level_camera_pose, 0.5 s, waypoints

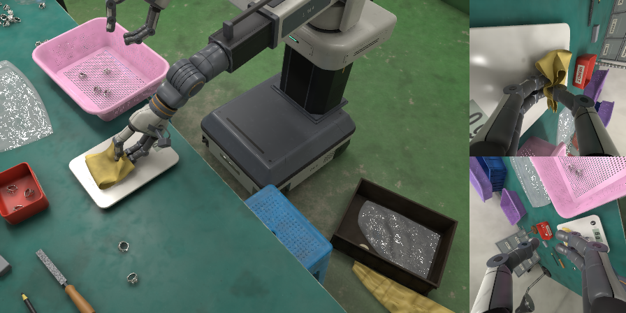R -241 538 723, -64 69 -34, 71 70 10, 25, tips 0 -21 145, 12 20 146, -12 20 146. L -259 759 550, -65 67 -36, -58 -74 -32, 0, tips 0 6 146, 12 -5 148, -12 -4 146. Camera 1561, 1 81 59, 100 -1 0
R440634431436569466571570510025t500500500i500500500m500500500 L435690388435567464442426468000t500500500i500500500m500500500

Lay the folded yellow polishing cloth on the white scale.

Ri500501500 L435689388435567464441426468026t500516499i500484499m500483501
